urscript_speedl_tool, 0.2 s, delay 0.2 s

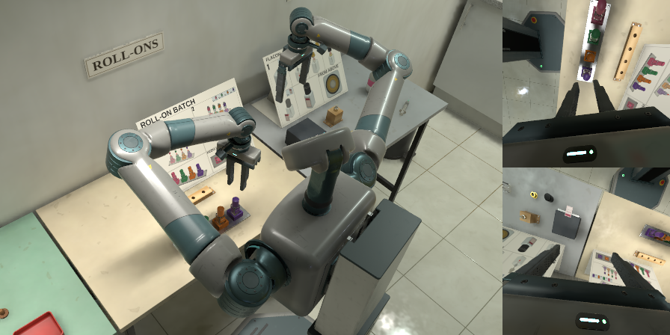R 203 1020 1352, 0 100 1, -63 1 -78, 128. L 27 1164 1035, 0 100 0, -88 0 48, 36. Base. Camera 2137, 5 72 69, 100 -6 0

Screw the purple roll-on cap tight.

speedl(in_tool([0.000, 0.000, 0.000, 0.00, 0.00, 0.00]), a=5) # right
rq_move(0) # right
speedl(in_tool([0.000, 0.000, 0.000, 0.00, 0.00, 0.00]), a=5) # left
rq_move(184) # left
set_base([0.000, 0.000, 0.00])
